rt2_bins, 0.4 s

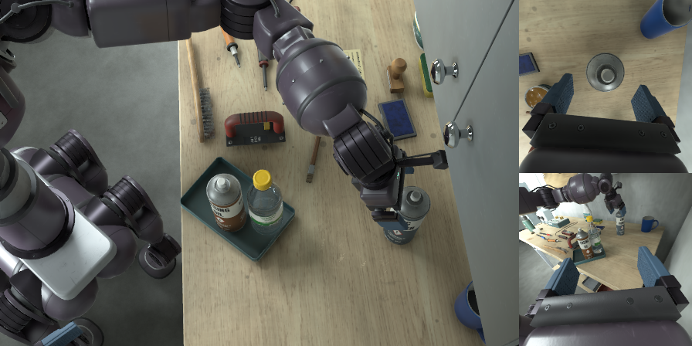R 566 -79 263, 19 98 -7, 98 -19 5, 94. L 742 444 173, 39 23 -89, 50 -87 0, 94. Camera 858 25 1175, -30 27 -91, 75 66 -5

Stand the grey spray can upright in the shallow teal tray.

0 128 128 128 128 128 128 0 145 140 107 121 142 128 27
